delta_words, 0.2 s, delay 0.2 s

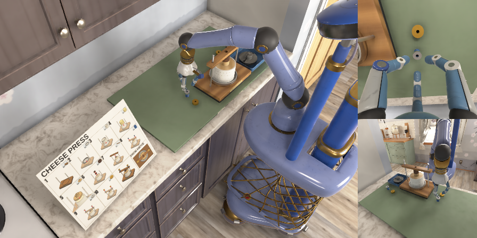R 30 1131 1106, 1 100 0, -98 1 -20, 38, tips 0 -27 147, 23 13 147, -23 13 147. Base. Camera 1231, -1 78 62, 100 1 0

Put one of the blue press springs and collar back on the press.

R down 19 ccw 5 open 1t500500500i500500500m500500500 B500500500
